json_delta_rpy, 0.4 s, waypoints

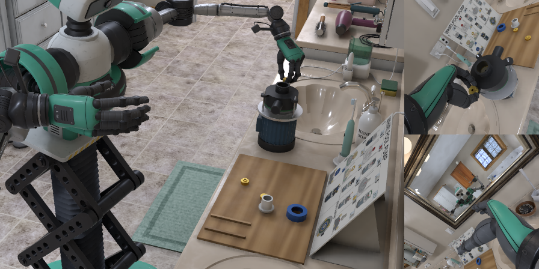R 425 -335 585, 31 95 -4, 95 -31 6, 96, tips 15 -12 123, 21 106 124, 4 106 125, -13 107 122, -28 104 102. L 387 637 226, -2 1 -100, -91 41 2, 16, tips 17 -32 124, 24 -62 125, 6 -64 125, -10 -41 57, -22 -41 52. Base. Camera 1016 -1106 1077, -41 75 -51, 87 50 4

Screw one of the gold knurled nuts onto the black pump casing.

{"right": {"position": {"x": 1.0, "y": 0.5, "z": -0.6}, "rotation": {"roll": -0.1, "pitch": 0.0, "yaw": 0.0}}, "left": {"position": {"x": 0.7, "y": 2.7, "z": 2.0}, "rotation": {"roll": -0.8, "pitch": -0.2, "yaw": -39.1}, "grip": 0.01, "thumb": {"thumb_x": -3.0, "thumb_y": -18.1, "thumb_z": -6.0}, "index": {"index_x": -1.3, "index_y": 6.9, "index_z": -2.3}, "middle": {"middle_x": -0.3, "middle_y": 8.6, "middle_z": -3.2}, "ring": {"ring_x": -0.4, "ring_y": -1.3, "ring_z": -0.7}, "little": {"little_x": 0.2, "little_y": -0.3, "little_z": -0.9}}, "base": {"forward": 0.0, "left": 0.1, "turn_left": 0.0}}
